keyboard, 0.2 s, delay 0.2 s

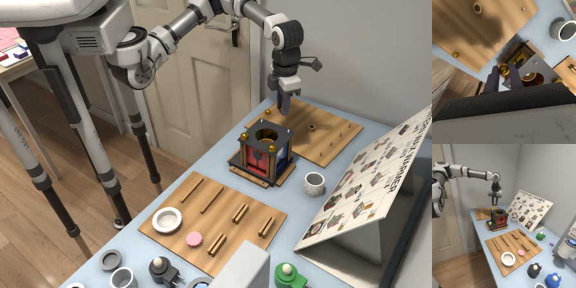R 150 590 802, 0 100 -1, 24 -1 -97, 21. Base. Camera 754, -6 66 75, 100 8 0

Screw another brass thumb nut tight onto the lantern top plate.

> a21 r13 s5 q14 x21
